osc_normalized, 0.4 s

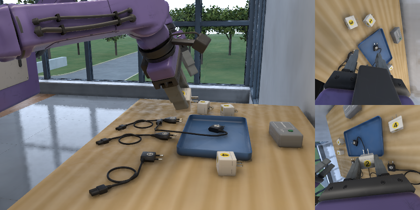R 593 -108 144, 33 47 -82, -7 -85 -52, 39. L 604 149 148, 46 -15 -87, 57 -71 42, 52. Camera 603 -741 302, -10 96 -27, 100 10 -2

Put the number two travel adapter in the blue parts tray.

[0.292, 0.164, -0.086, -0.433, 0.080, -0.007, 0.38, 0.000, 0.000, 0.000, 0.000, 0.000, 0.000, -0.12]
